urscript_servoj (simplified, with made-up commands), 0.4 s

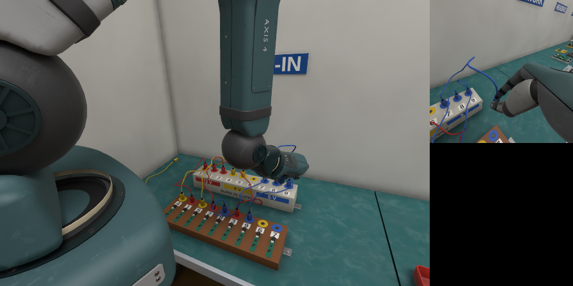R joints 7 41 142 -55 47, 506 -21 203, 43 39 -81, 73 -68 6, 1, tips 16 35 124, 16 58 126, 7 45 63. Torso joints 798. Base. Camera 62 -236 508, 64 66 -39, 70 -71 -6
servoj([0.1255, 0.7144, 2.4818, -0.9653, 0.8235])
rq_move(252)
set_thumb([0.016, 0.035, 0.124])
set_index([0.016, 0.058, 0.126])
set_middle([0.007, 0.045, 0.063])
set_torso([0.798])
set_base([0.000, 0.000, 0.0000])

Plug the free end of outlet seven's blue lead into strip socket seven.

servoj([0.1338, 1.0677, 2.3211, -1.1557, 0.8304])
rq_move(255)
set_thumb([0.017, 0.046, 0.120])
set_index([0.017, 0.046, 0.122])
set_middle([0.007, 0.045, 0.062])
set_base([0.000, 0.000, 0.0002])
